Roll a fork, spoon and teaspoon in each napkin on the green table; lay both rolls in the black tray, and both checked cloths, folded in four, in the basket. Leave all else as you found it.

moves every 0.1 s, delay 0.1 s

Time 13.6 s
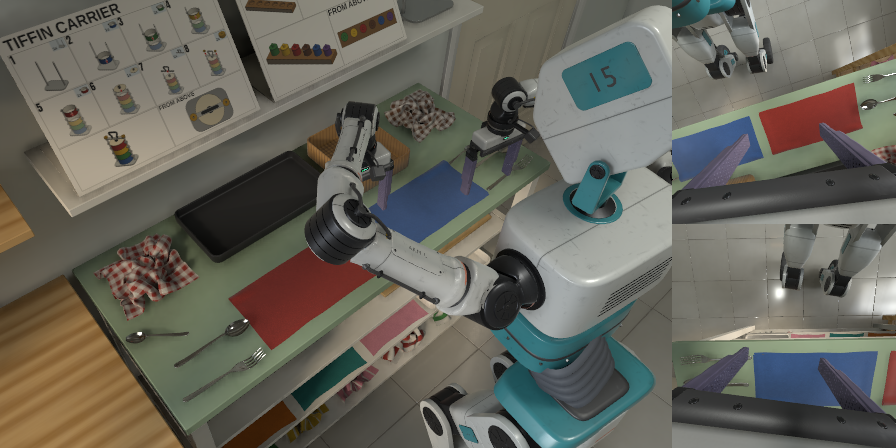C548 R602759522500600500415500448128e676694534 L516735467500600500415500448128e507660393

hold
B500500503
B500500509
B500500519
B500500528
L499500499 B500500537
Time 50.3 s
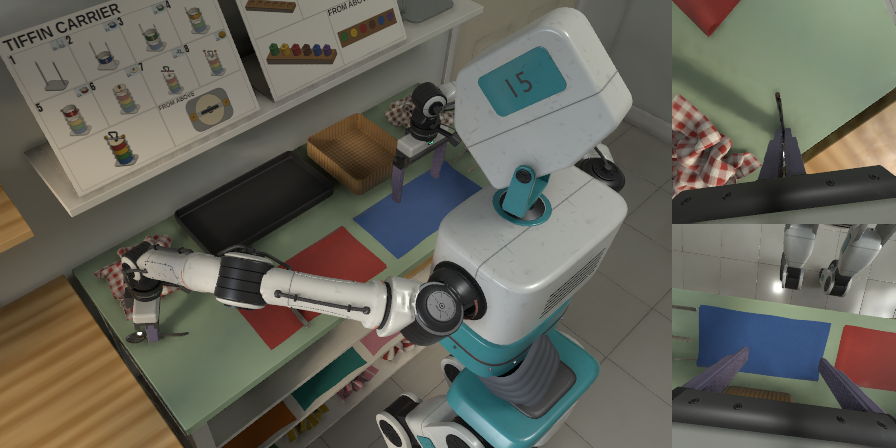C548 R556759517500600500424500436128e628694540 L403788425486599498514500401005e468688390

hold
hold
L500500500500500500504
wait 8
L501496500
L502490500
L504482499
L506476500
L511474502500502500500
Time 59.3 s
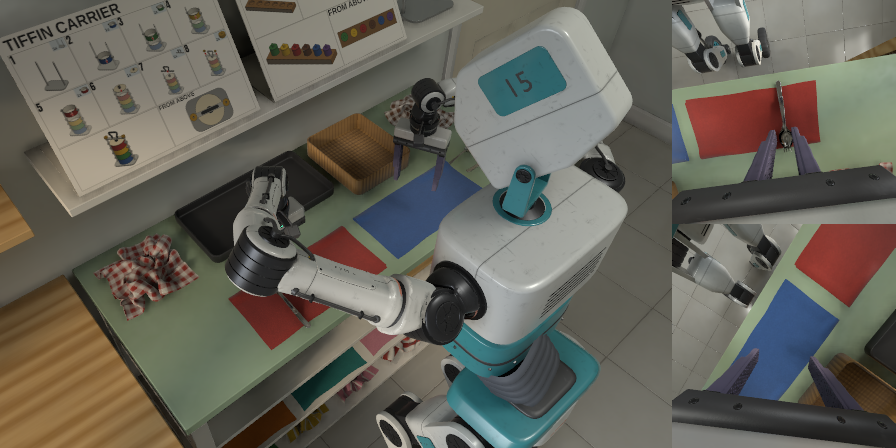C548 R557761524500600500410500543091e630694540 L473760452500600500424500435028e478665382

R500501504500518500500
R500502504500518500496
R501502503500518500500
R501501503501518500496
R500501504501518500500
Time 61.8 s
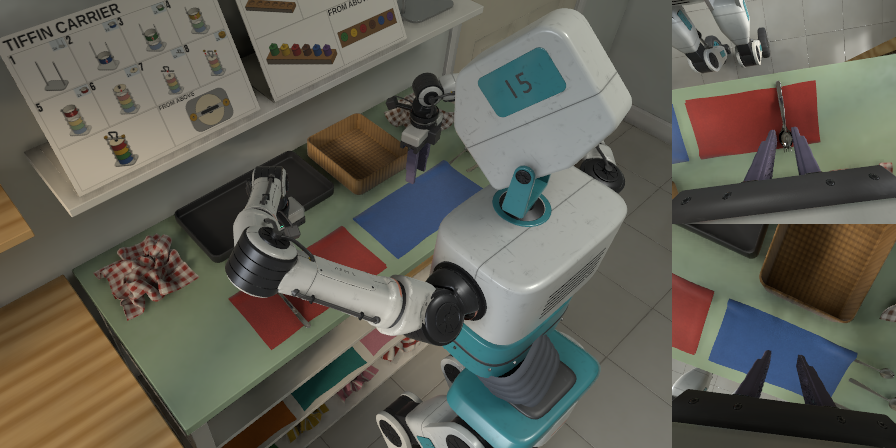C548 R558765535500600500560500580042e633694540 L473760452500600500424500435028e478665382

R501501503500518500500e502499500
R500502503500518500500
R500501504500518500495
R500501504500518500500
R501501504500518500500
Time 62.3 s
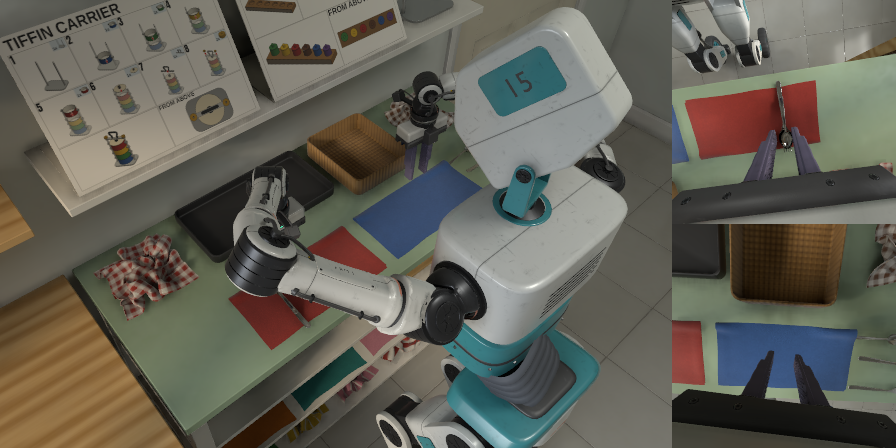C548 R559765537500600500584500555037e634693540 L473760452500600500424500435028e478665382

R501501504500518500500
R500501504500518500496
R500502503500518500500
R501502503500518500497
R501501504500518500500e501495499
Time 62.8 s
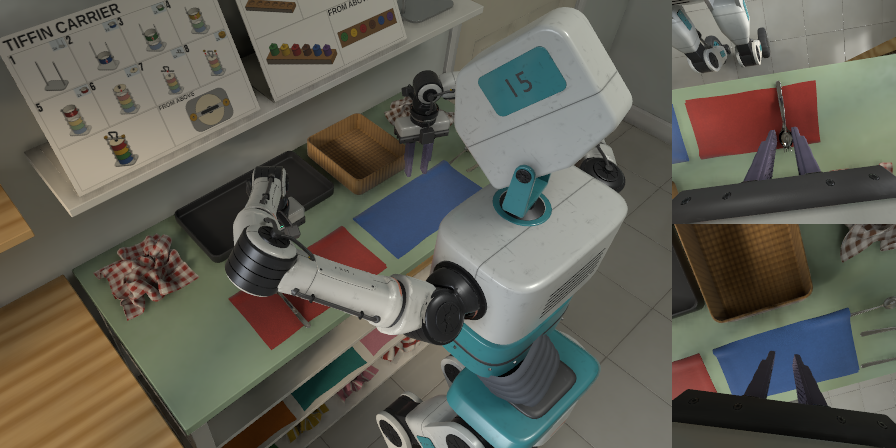C548 R559766539500600500597500523030e634693540 L473760452500600500424500435028e478665382

R500501504500518500500e500495499
R500500503500516500500e500499500
R500500503500513500500
R500501502501510500500
R500501501501506500497
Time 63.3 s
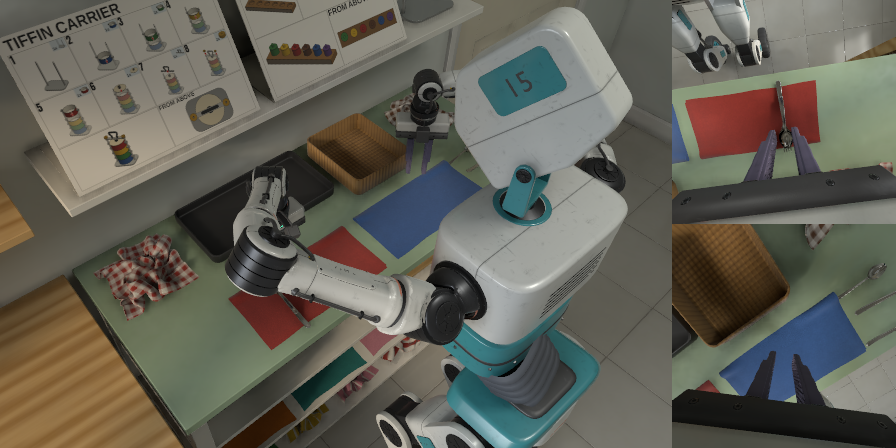C548 R559766541500600500600500493030e634692540 L473760452500600500424500435028e478665382

R500500500500503500497
R500500500500501500497
R500500500500500500497
hold
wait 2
B500500503
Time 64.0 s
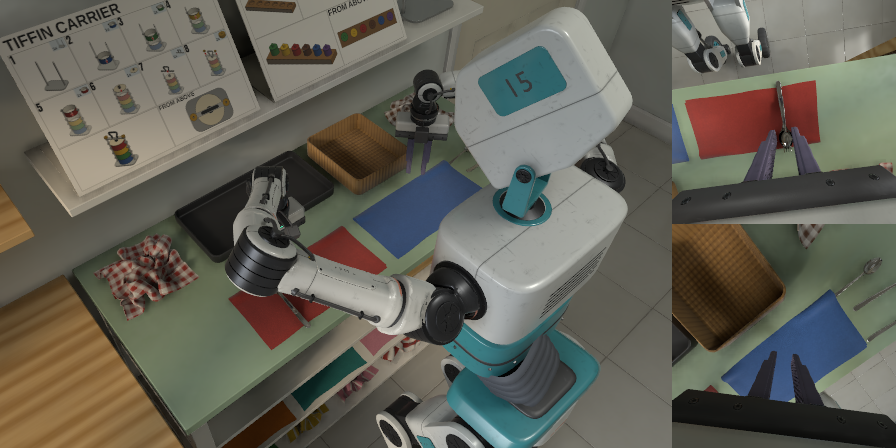C548 R559767541500600500599500489027e634692540 L473760452500600500424500435028e478665382

B500500510
B500500520
L500500499 B500500531
B500500542
R499500500 L499500499 B500500551
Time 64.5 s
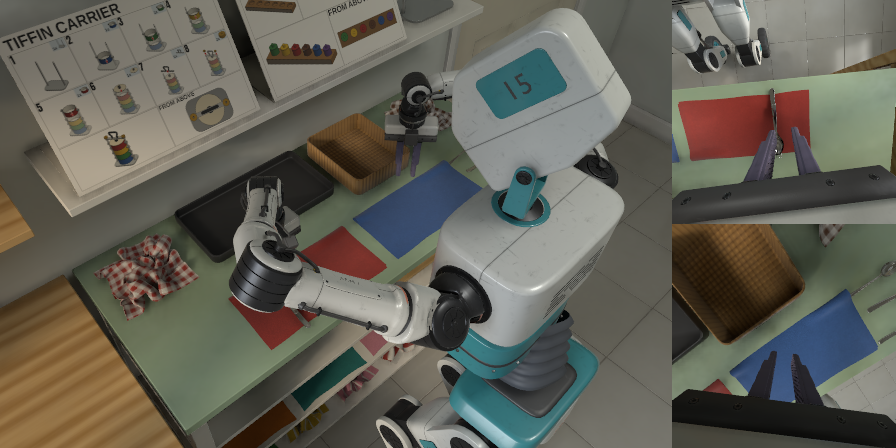C548 R550767538500600500600500496027e627692542 L471760442500600500429500430028e480665375

B500500558
R499500499500499500500 L500500499500499499500 B500500565
B500500570
L500500499500500500500 B500500574
B500500577
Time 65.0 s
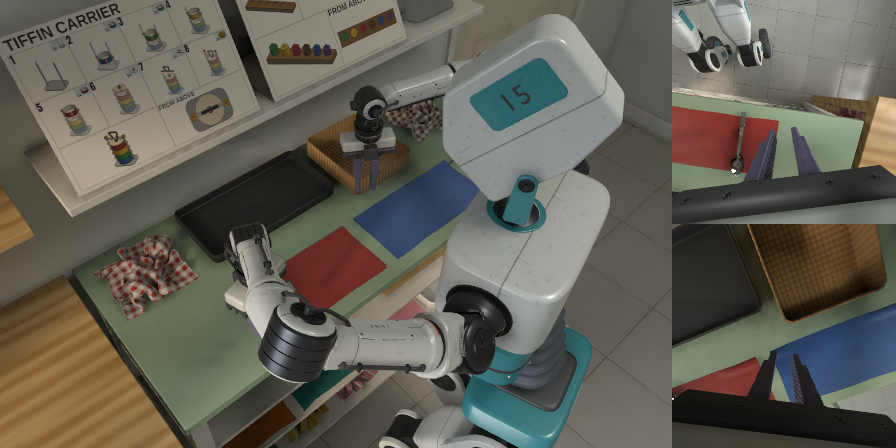C548 R521767522500600500598500521027e597692545 L468760410500600500449500414028e492665348

L500500500 B500500578
B500500577
B500500575
B500500571
B500500566
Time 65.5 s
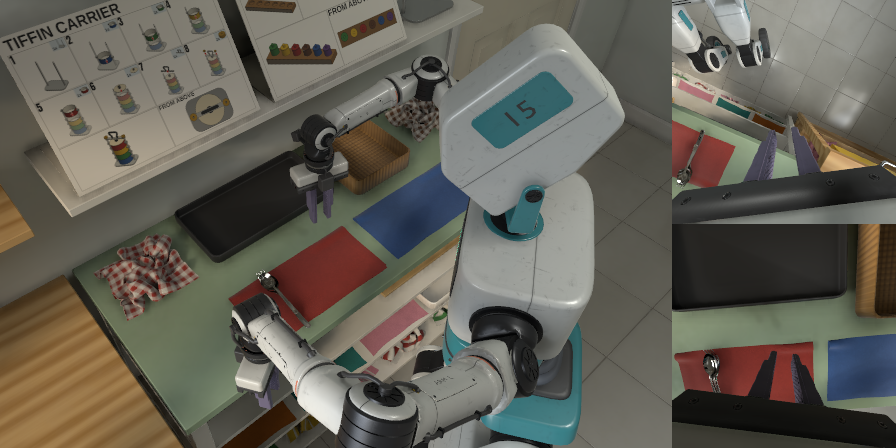C548 R494767495500600500587500549027e559692539 L475760372500600500476500403028e517665320

B500500559
L500500501 B500500551
B500500542
R500500501 B500500533
B500500523
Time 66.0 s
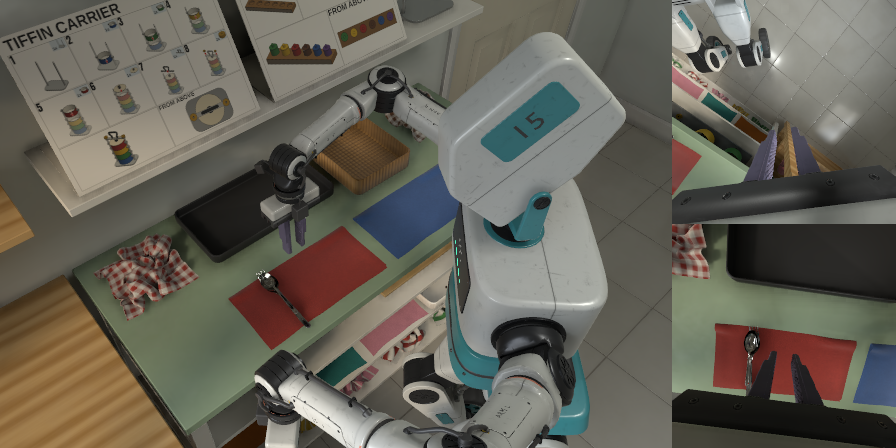C548 R480767473500600500576500565027e533692527 L486760349500600500496500400028e539665305

R500500501 L499500501 B500500512
R501500501
hold
R500500500500501500500
hold
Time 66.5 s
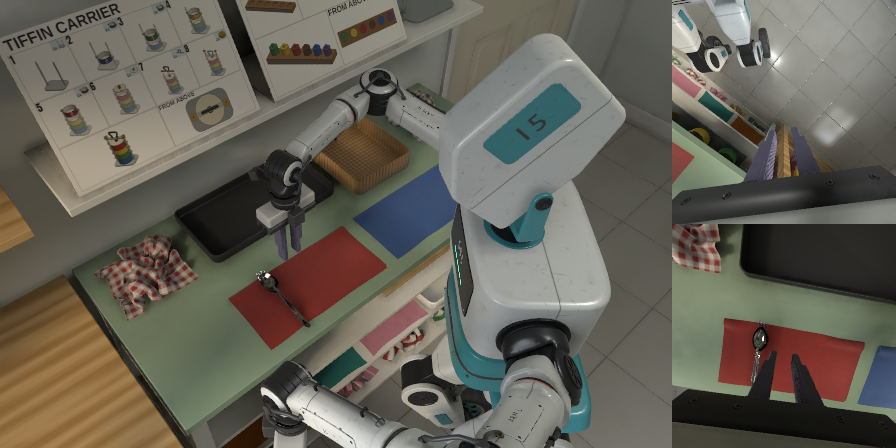C548 R478767469500600500574500567027e529692525 L488760346500600500499500400028e543665303

L500500500
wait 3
L500499499
L500498497500499500500
L500497494500498501500
L500495492500497501500
